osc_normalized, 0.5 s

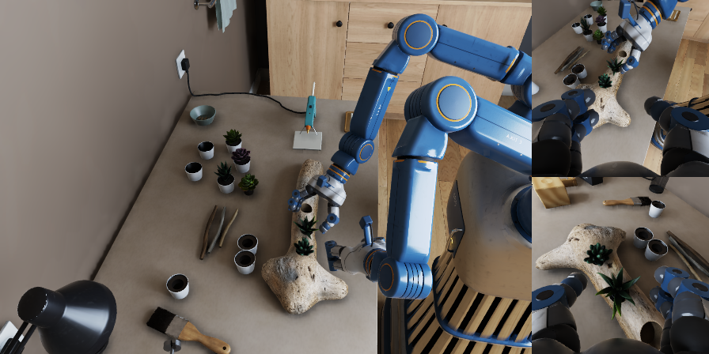R 562 76 120, 48 64 -60, 83 -55 7, 79, tips 0 -52 117, 15 50 118, -15 50 118. L 454 249 221, 40 -69 -60, -88 -48 -3, 56, tips 0 40 116, 16 -38 117, -15 -39 117. Camera 495 864 1027, 16 -70 -69, -98 -18 -5

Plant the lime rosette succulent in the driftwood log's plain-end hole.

[0.172, -0.410, 0.245, -0.023, -0.065, -0.309, -0.54, 0.000, 0.000, 0.000, 0.000, 0.000, 0.000, 0.000, 0.000, 0.000, 0.000, 0.000, 0.000, 0.000, 0.000, 0.000, 0.01, 0.000, 0.000, 0.000, 0.000, 0.000, 0.000, 0.000, 0.000, 0.000]
